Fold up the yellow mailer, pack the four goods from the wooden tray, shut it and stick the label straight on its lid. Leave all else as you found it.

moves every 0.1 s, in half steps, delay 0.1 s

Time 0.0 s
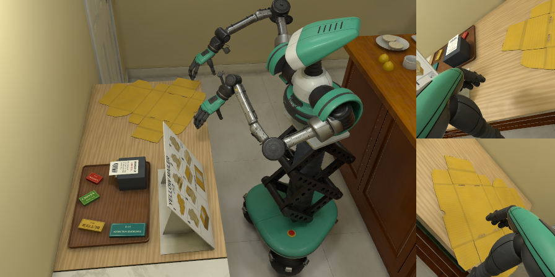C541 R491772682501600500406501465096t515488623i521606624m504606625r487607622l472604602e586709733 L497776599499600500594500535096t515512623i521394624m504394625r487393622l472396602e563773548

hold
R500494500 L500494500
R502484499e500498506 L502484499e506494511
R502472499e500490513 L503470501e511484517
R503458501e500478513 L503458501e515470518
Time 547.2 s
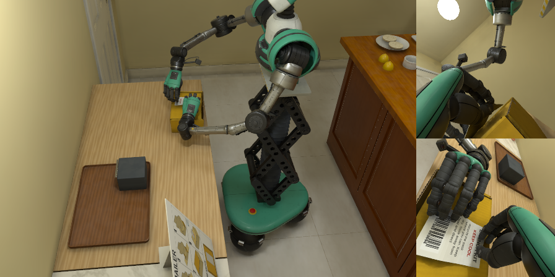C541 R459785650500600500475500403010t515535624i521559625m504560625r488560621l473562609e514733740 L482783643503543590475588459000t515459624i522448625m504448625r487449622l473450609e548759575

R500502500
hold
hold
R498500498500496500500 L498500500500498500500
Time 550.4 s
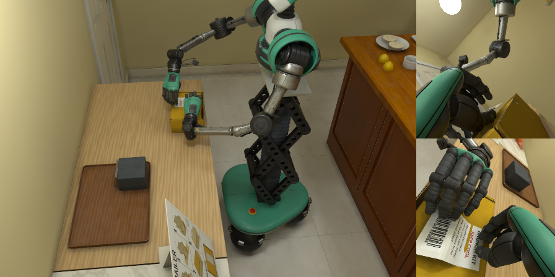C541 R458786648500600500485500401010t515534625i521559626m504560625r488560621l473562609e512734735 L481783644493543590479588457019t515471624i522438625m503438625r488437621l473436609e553761574

Lt500503500
Lt500502500
Rt499499500
L498500498
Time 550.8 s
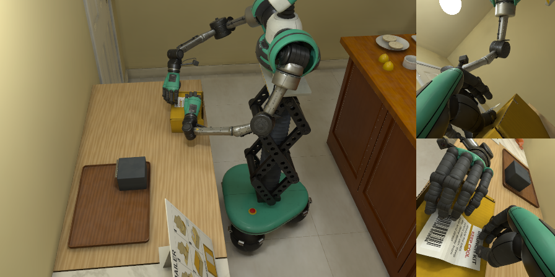C541 R458786648500600500485500401010t515534625i521559625m504560625r488560621l473562609e512734735 L481783644493543590479588457019t515472624i522437626m504438625r488437622l473435609e553761574

Ri500500501 Lt500501501
hold
Lt500500501
hold
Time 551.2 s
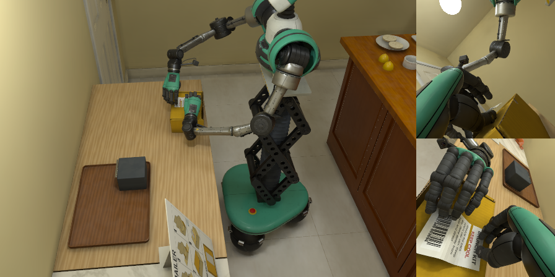C541 R458786648500600500485500401010t515534624i521559626m504560625r488560621l473562609e512734735 L481783644493543590479588457019t515471625i522437626m504438625r488437622l473435609e553761574

hold
Ri500501500 Lt500499500
L498502502
hold
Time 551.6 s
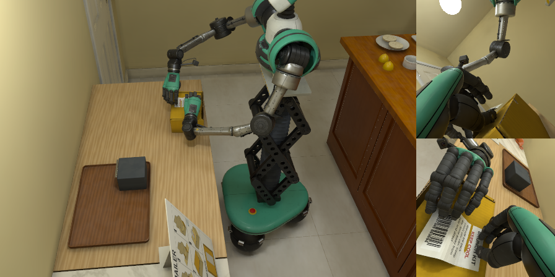C541 R458786648500600500485500401010t515534624i521559625m504560625r488560621l473562609e512734735 L481783643493543590479588457019t515471625i522437626m504438625r488437622l473435609e553761573

Ri501501500 Lt499499499
hold
Ri500501500
hold
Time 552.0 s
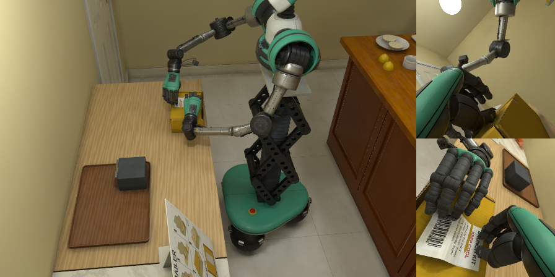C541 R458786648500600500485500401010t515534624i522560625m504560625r488560621l473562609e512734735 L481783644493543590479588457017t515470624i522437626m504438625r488437622l473435609e553761574

L497498492
L496498478
L495496463m500499500
Ri500499500 L495496459500502500500t501501500
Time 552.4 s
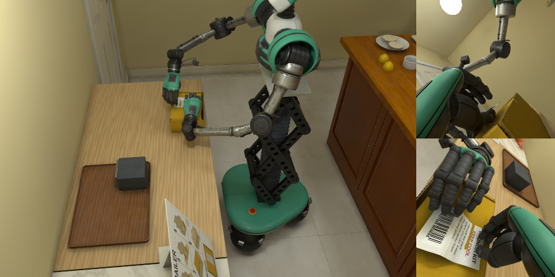C541 R458787648500600500485500401009t515535624i521560625m504560625r488560621l473562609e512734735 L481783641493543590479588457017t514469624i522437626m504438625r488437622l473435609e553761573

R504512502 L496492454500508500500t501506500i499495500m500495500r500495500l499495500
R508512505t498497501 L496488446500516500500t502506500
R509510507t498496501 L497484438500518500500t503505500i500495500m500495500r500495500l500495500
R509510507t498495501i500501500 L497480434500514498500t504507500i500493500m500493500r500493500l500493500
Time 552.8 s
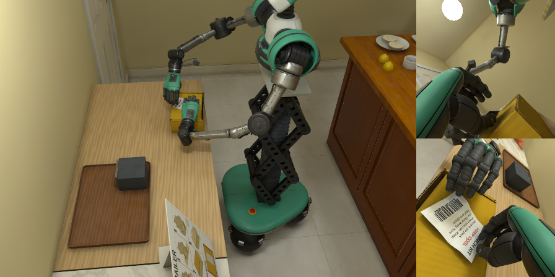C541 R459787648500600500485500401007t516537624i521559625m504560625r488560621l473562609e513734736 L480781631500543591475588459029t513477624i521433626m504433625r488433622l472431609e550758570

R518510505t498494501 L499478434t501503500i500495500m500495500r500495500l500495500e495486482
R528510506t499493502 L503476438500496500500t499507500i500491500m500492500r500491500l500491500e514492475
R536510507t502492502m500500501 L505476440498490500500t499502500i500497500m500497500r500496500l500497500e525494468
R540508507 L505474440500490500500t499507500i500493500m500492500r500492500l500493500e525492466
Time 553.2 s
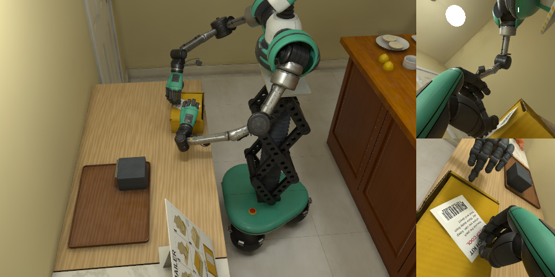C541 R462787648500600500485500401008t511536624i521559625m504560625r488560621l473562609e514734738 L481776617501543590475588459042t515482624i521425626m504425625r488425622l473422610e548755566

R540510507t505493501 L503476440500490500500t500503500i500497500m500497500r500497500l500497500
R536510507t506494502e512498523 L501476440500490500500t500507500i500492500m500492500r500493500l500494500
R536510505 L500480454500492500500t500511500i500489500m500489500r500489500l501493500
R538508505t504498501 L502492478t500516500i500485500m500484500r500485500l500489498
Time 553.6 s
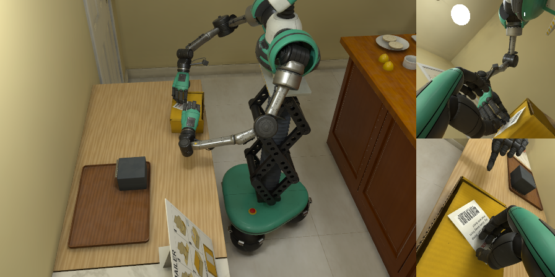C541 R470787649499600500485500401015t515529625i521559625m504559625r488560621l473562609e517734743 L481771604494543590478588457055t515488624i521418626m504418625r488418622l473416610e553752558

R538508505t500504499 L500498496i500488500r500488500l500491498
R538508505t500505499m500501500 Ll499492497
R538508505t501504499
R538506505t502503500
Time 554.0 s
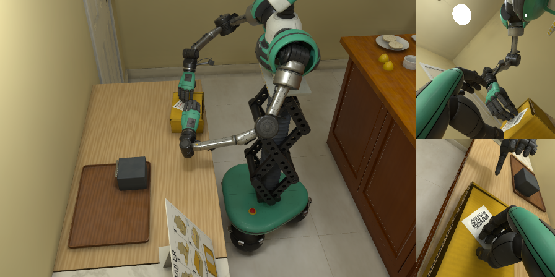C541 R477787650500600500485500401011t514533625i521559625m504559625r488560621l473562609e519734746 L481770602494543590479588457083t515502624i521404626m504405625r487404622l472405607e554752557

R530506504
hold
hold
Rt502498500
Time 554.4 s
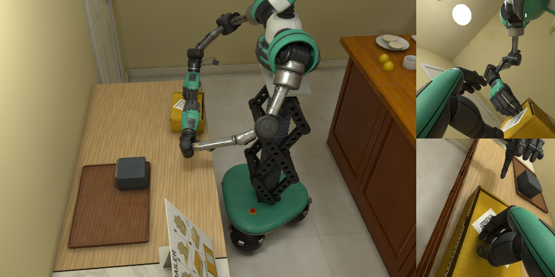C541 R482787651500600500485500401008t514536624i521559625m504559625r488560621l473562609e521735749 L481771602494543590479588457084t515503624i521404626m504404625r487404622l472403606e554752557

hold
Rm500501501
R502504500t501498500
Rt501498500
hold
L502500500
Rt499500500
hold
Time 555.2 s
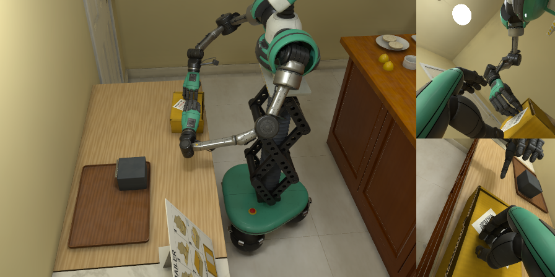C541 R482787651500600500485500401010t516534624i521559625m504559625r488560621l473562609e521735749 L481771602494543590479588457084t515503624i521404626m504404625r487404622l472403606e554752557

hold
R502488502m500503502
R500470504t499500501
R489462515m500501500
R479466532m500499499
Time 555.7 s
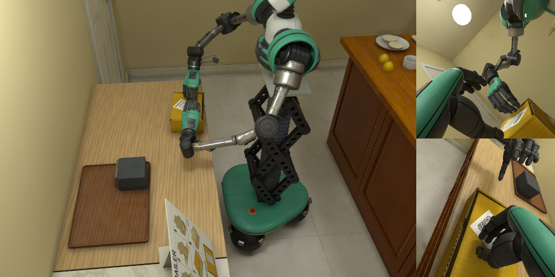C541 R482783651500600500486500401012t515534624i521560625m504561627r488560621l473562609e521734749 L481771602494543590479588457084t515503624i521404626m504404625r487404622l472403606e555752557

R468470552
R457472565
R452474572
R456478569
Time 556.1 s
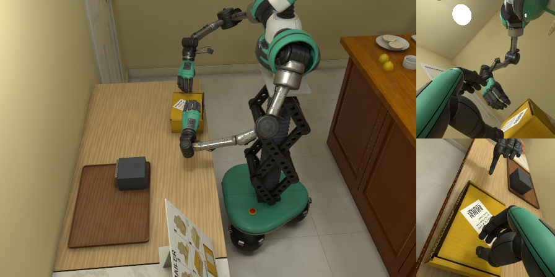C541 R474777663500600500485500401011t515534625i521560625m504560626r488560621l473562609e522729754 L481771602494543590479588457084t515503624i521404626m504404625r487404622l472403606e555752557

R472486544
hold
hold
hold
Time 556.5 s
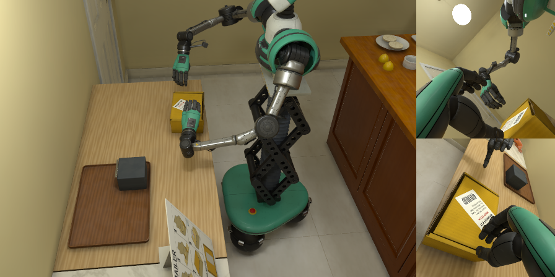C541 R469775670500600500485500401011t515534625i521560625m504560626r488560621l473562609e524727758 L481771602494543590479588457084t515503624i521404626m504404625r487404622l472403606e555752557

R501502488500516502500t500497499i500503500m500503499r500503500l500503500
R502504476500532502500t500498499i500502500m500502499r500502500
R502506470498536502500t500494499i500506500m500505500r500506500l500506500
R503506468498536502500t500497500i500503500m500502500r500503500l500503500
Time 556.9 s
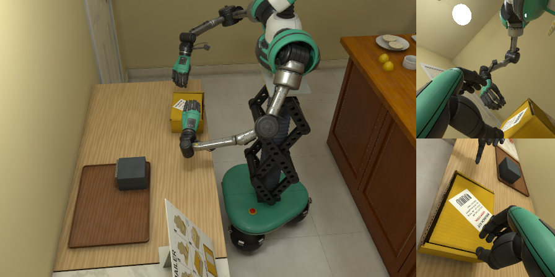C541 R469775667500600500471500404015t515532624i521562625m504562625r488562621l473564609e524727758 L481771602494543590479588457084t515503624i521404626m504404625r487404622l472403606e555752557

R502506470498538502500t500493500i500507500m500506500r500507500l500506500e495506492
R500504470498538502500t500497500i500503500m500503500r500503500l500503500
R502504470498536502500t500493500i500507500m500507500r500507500l500507500
R503506468498536502500t500497500i500502500m500503500r500502500l500503500 L500498500
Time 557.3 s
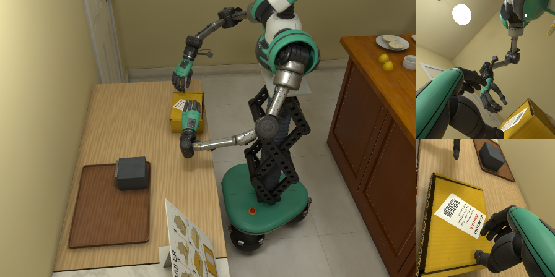C541 R469777660498600499446498416027t515526624i521568625m504568625r487569621l473570609e523729756 L481771602494543590479588457084t515503624i521404626m504404625r487404622l472403606e555752557

R502506470498538502500t500493500i500507500m500507500r500507500l500507500
R502504470498538502500t500497500i500502500m500503500r500502500l500502500
R502504470500536502500t500493500i500507500m500507500r500507500l500507500
R502506470500536502500t500497500i500502500m500502500r500502500l499502500
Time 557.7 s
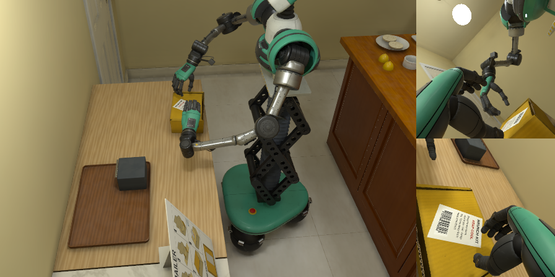C541 R470778654497600498426496433038t515520624i521573625m504574625r487574622l473576609e522734751 L481770602494543590479588457084t515503624i521404626m504404625r487404622l472403606e555752557

R503506468498538502500t501493500i500507500m500507500r500507500l500507500
R502506470498538502500t501498500i500502500m500502500r500502500l500502500
R502506470498536502500t500493500i500507500m500507500r500507500l500505500
R502506472500532502500t500498500i500502500m500502500r500502500l500502500
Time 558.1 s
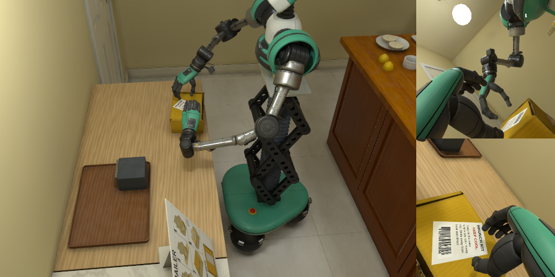C541 R470779648495600498410495456049t515515624i521579625m504579625r487580622l473582610e521740742 L481771602494543590479588457084t515503624i521404626m504404625r487404622l472403606e555752557

R500510478500526502500t500493500i500507500m500507500r500507500l500507500
R501516486500518500500
R500522494e501504488
R500524498500502500500e502502498
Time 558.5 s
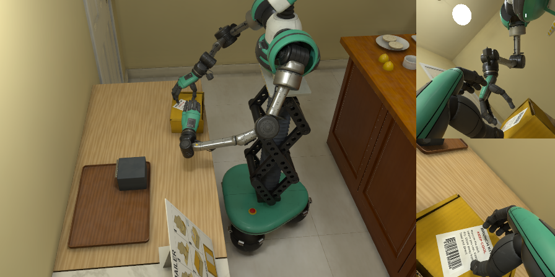C541 R470782643494600498404494472063t515508624i521586625m504586625r487587622l473589609e520745734 L481771602494543590479588457084t515503624i521404626m504404625r487404622l472403606e555752557

R500520500
R502516500
R500510500
R500510500
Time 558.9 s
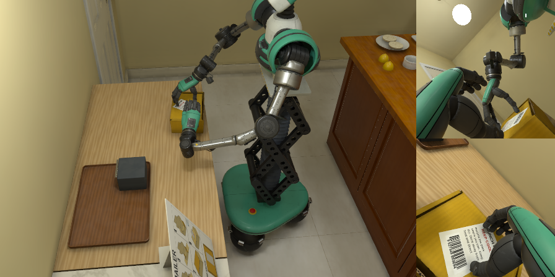C541 R470786643494600498404494472064t515507624i521586625m504587625r487587622l473589609e521746733 L481771602494543590479588457084t515503624i521404626m504404625r487404622l472403606e555752557

R500506500500494500500
R500504500500486500500
R500504502500478500500
R500504502500476500500
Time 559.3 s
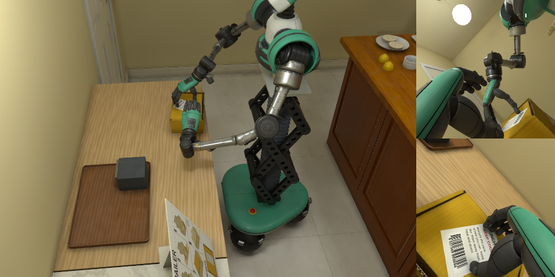C541 R470787643495600498406494466064t516507624i521586625m504587625r487587622l473589609e521745734 L481770602494543590479588457084t515503624i521404626m504404625r487404622l472403606e555752557

R498502502500476502500
R498502502500478502500t497499500
R500504502500486500500t497500501
R500504502500494500500
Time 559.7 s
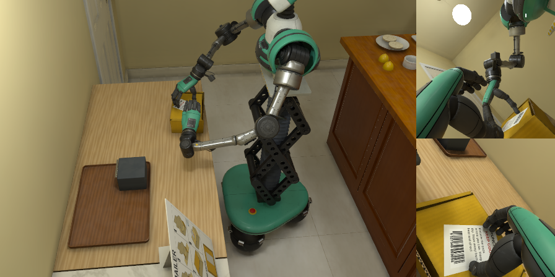C541 R470787643495600497413494451065t517507624i521586625m504587625r487587622l473589609e521743737 L481771602494543590479588457084t515503624i521404626m504404625r487404622l472403606e555752557

hold
Rt497500500
R500502504m500499500 L500500502500498498500t500497500i500501499m500503500r500502500l500502501
R500492504500498500500t499502499i500497500 L501502516497486494500t500496500i500503499r500503500l500503501
R500480506500494500500t500510499i500493500m500497500r500496500l500496500 L504502530495472492500t500495500i500503500m500505500r500505500l501504502
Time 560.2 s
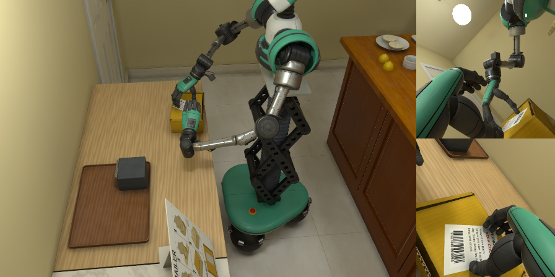C541 R470786643495600497413494450064t516507625i521586625m504587625r487587622l473589609e520743738 L481771602494543590479588457083t515502624i521405626m504405625r487404622l472403606e555752557

R503478514500486500500t502525497i500485499m500492499 L509502537493466489500t500498500m500501500r500505500l500504501
R508484523502476500500t502530495i500483498m500489499r500491500l500492500 L509502535493464489500t500490501i500506501m500503500r500506500l500505502
R510492531502468500500t499498500i500499500m500497500r500497500l500498500e503468542 L509502537493464487500t500498500i500502500r500501500
R507496533502464498500t499490502i500502501m500496501r500495500l500496500 L507504539493464487500t500496500i500506500m500505500r500505500l500506501
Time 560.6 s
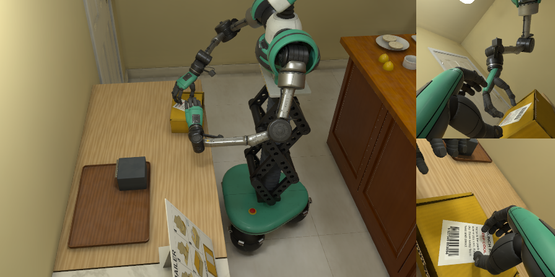C541 R471783646496600497419495442032t516529622i521572624m504579624r487582622l473584609e520740742 L481771609477548585496586450073t515497625i521408626m504408625r487410622l472409608e569754554

R507498535502464498500t499489503i500502501m500497501r500495500l500496500 L505504539493464487500t500499499i500502499m500505500r500505500
R509498535502464496500t500501501i500496501m500493501r500492500l500494500 L505502539493466489500t500495500i500505500m500505500l500504500
R507496533502464498500t500504500i500495500m500495500r500495500l499490500 L507502539493466489500i500504500m500505500r500505500l500503500e556500503
R507498533502464498500t500505500i500494500m500493500r500493500l499489500 L507502539493464489500t500496500i500507500m500505500r500505500l500504500
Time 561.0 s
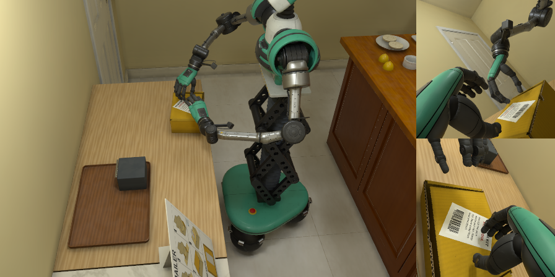C541 R473783653497600498437497423037t515521625i521573625m504574625r487575622l473578609e522733751 L482772617462556574518583447063t515492624i521414625m504414625r487416622l472415609e582754552

R509498533502466498500t500504500i500494500l500490500 L507502539493464487500t500496500i500504500m500505500r500505500l500504500
R509498535502466496500t500506500i500493500m500493500r500493500l500495500 L505502539493464487500t500494500i500506500m500505500r500505500l500504500
R505498533502466496500t500509500m500495500r500495500l500494500 L505502539493466489500t500496500i500505500m500505500r500505500l500504500
R504502526500470498500t500504500i500494500m500495500r500495500l500495500 L505500541493466489500t500494500i500505500m500505500r500505500l500504500
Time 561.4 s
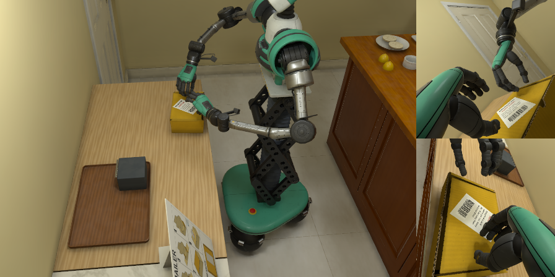C541 R475782660499600500459499409024t515527625i521565626m504567625r487568622l472566609e523728757 L482773624450564559539577450052t515487625i521420626m504420625r488421622l473420609e590752550

R505510516500482500500t500504500i500495500m500495500r500495500 L503498540495468492500i500505500m500505500r500505500l500504500
R503518508502492500500i500499500m500499500r500494500 L501500534495468492500t500495500i500505500m500505500r500505500l500504500e418436445
R500520502t501514496i500493498m500497499 L502508524493470491500t500496500i500505500m500505500r500505500l500504500
R500516500t499503500i500499500m500497500 L501516518493474489500t500496500i500506500m500505500r500504500l500504500
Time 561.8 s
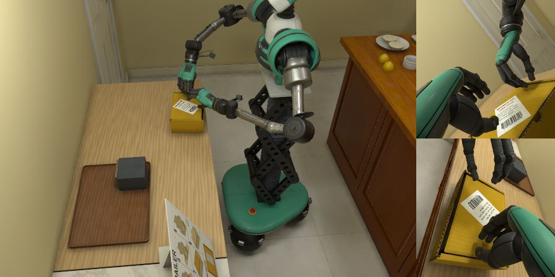C541 R475784664499600500473500404013t516533625i521560626m504561625r487561622l473562609e524727758 L483773632443569544555572458039t515481625i521427626m504427625r488428622l473425609e580741540

R500514500t500509497i500494498m500496499 L501520518495482494500t500495500m500504500r500503500l500504500
R502512500t499495502i500502501m500500501 L499522514496490496500t500497500i500501500m500501500
R502508500m500500501 L497524508t501488497i500506498m500503499
Rm500501501 L496524502t500499500i500501500m500501500
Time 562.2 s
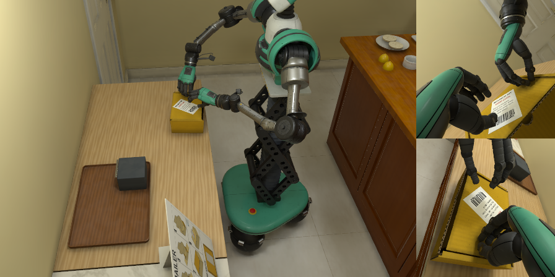C541 R475787664500600500473500404001t515540623i521555624m504558625r487559622l473561609e525728758 L483778636441574533565567464029t515476625i521432626m504432625r488432622l473430609e574742542

R500504500500500498500 L498520500t500496499i500503500m500501500
Rt500497500i500502500 L498512500t499504501i500497501
Rt500496501 L498508500
Ri500503501m500502501 L498508502i500498500
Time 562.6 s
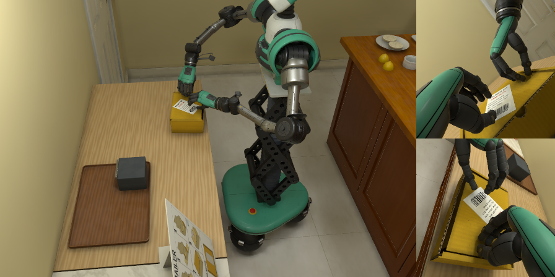C541 R475787664500600500473500404005t515537624i521557625m504557625r487559622l473561609e524728758 L482782636442574532565567464023t515471624i521435625m504433625r488432622l473430609e575745544

Rt500496501i500502501
L500502500
Rt500496501m500502501
Rm500503501
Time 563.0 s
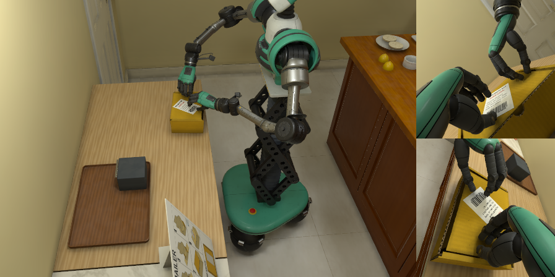C541 R475787664500600500473500404007t515535624i521558625m504558625r487559622l473561609e524728758 L482783636442574532565567464026t515474624i521433625m504433625r488432622l473430609e575746544

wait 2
Ri500502500 L498502500
Rt500496501 L496504502
hold
L496500504
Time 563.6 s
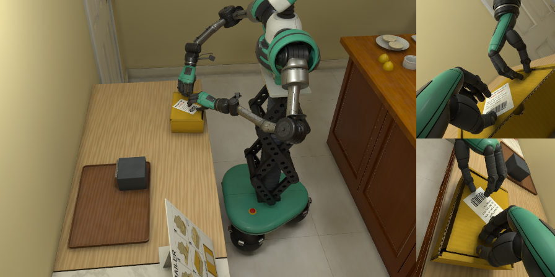C541 R475787664500600500473500404009t515535624i521560625m504559625r487559622l473561609e524728758 L482783636442574532565567464026t515473624i521433625m504433625r488432622l473430609e575746544

Ri500499500 L494500503
hold
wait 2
L496502502
Rt500497500 L494502503
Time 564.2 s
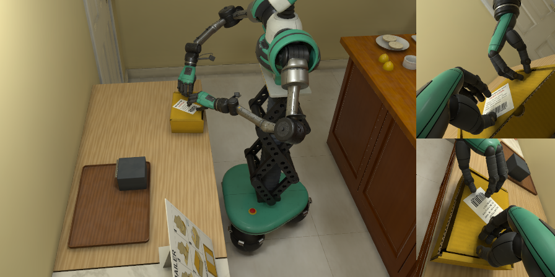C541 R475787664500600500473500404009t515535625i521559625m504559625r487559622l473561609e524728757 L481783636442575532565567464027t515474624i521433625m504433625r488432622l473430609e575746544

hold
Lt501499501
hold
Rt501500500i500499500m500501500
Rt501507498i500497499m500498499
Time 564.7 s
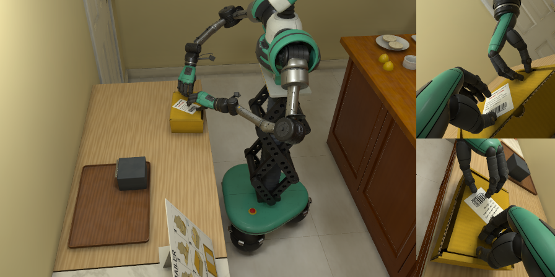C541 R475787664500600500473500404011t515533624i521559625m504559625r487559622l473561609e524728757 L481783636442575532565566464026t514474625i521433625m504433625r488432622l473430609e574746545

Rt501512497i500494498m500497499 Lt502500500
Rt502514496i500493498m500496499
Ri500495498 L496500502
Rt499493502i500504501m500503501 L498498502t501501500
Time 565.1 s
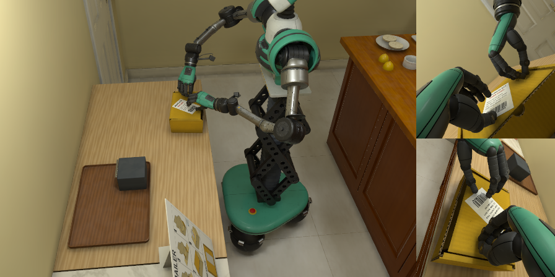C541 R475787664500600500473500404000t516543622i521554624m504556624r487559622l473561609e524728757 L481783637442575532565566464025t515473625i521433625m504433625r488432622l473430609e574746545

Rm500504502 L498496502e496498498
Le496496498
Rt500495501i500504501m500504502 L500496500t500500499
Rt500495501i500503501 L500496500
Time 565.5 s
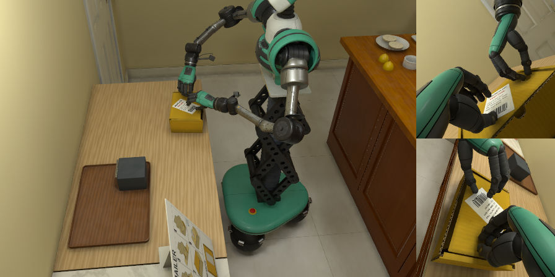C541 R475787664500600500473500404004t515538623i521557625m504557625r487559622l473561609e524728758 L481783637442574532565567464026t516474625i521433625m504433625r488432622l473430609e574746544

Rt500496501i500503501m500504502 Lt499500500
L498496500
Rt500497501
Rt500497501i500502501m499504502
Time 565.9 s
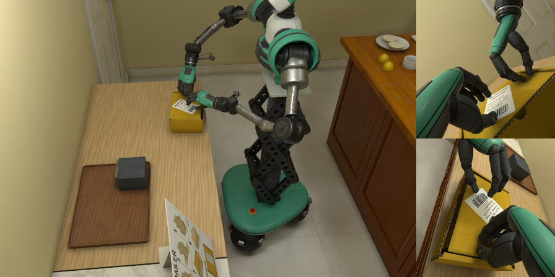C541 R475787664500600500473500404008t515535624i521558625m504558625r487559622l473561609e524728758 L480782637442574532565567464026t515474624i521433625m504433625r488432622l473430609e573745544

hold
Rt500498501m499504502
Rm500504502
Rt500499501 L498498500502500502500
R500506500m500504502 L501496492507500513500
R500508500 L503498484512502521500
L506502478514502523500
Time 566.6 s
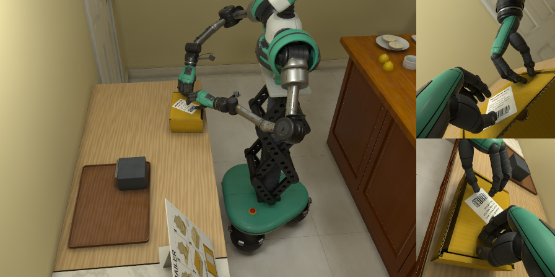C541 R475787664500600500473500404009t515534625i521559626m504558626r487559622l473561609e524728758 L480781636439571534562570465026t515474625i521433625m504433625r488432622l473430609e576747545

R500510500m500504501 L504506478510500521500
R500512500i501500500 L501506482510500519500e510500499
L499502486511502517500e483488483
Rt499499500 L501504486511502517500e479486482
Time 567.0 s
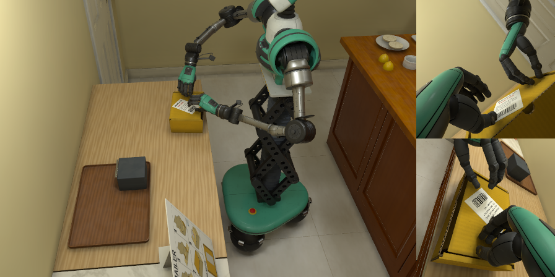C541 R475787664500600500473500404010t515534625i521559626m504560626r487559622l473561609e524728757 L481781632429558540550581471026t515474625i521433625m504433625r488432622l473430609e586751549

L499504490507502511500
Rt499500500i499499500m500502501 L498506498
L498508502500500500500
L498508500
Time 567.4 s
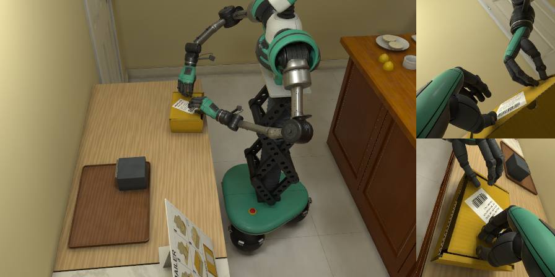C541 R475787664500600500473500404011t515534625i522559626m504560625r487559622l473561609e524728757 L481782630425550543543587475026t515474625i521433625m504433625r488432622l473430609e582749547

Rt500501499i500499499m500501501
L498502500
hold
Rt499502499i500501500
Rm500501501
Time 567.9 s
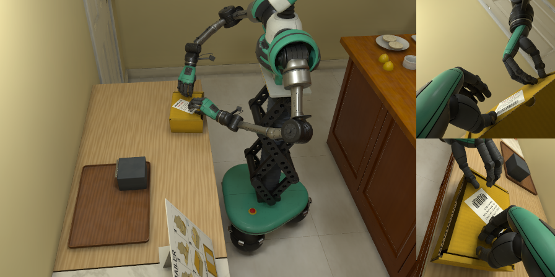C541 R475787664500600500473500404010t515533624i521558625m504559625r487559622l473561609e524728757 L481783630425550543543586475026t515473625i521433625m504433625r488432622l473430609e582749547

Rt499503500
Rt500503500
hold
Rt500503500 L496502500t500501500
hold
Rm500500501
Lt499502500
hold
L498502502
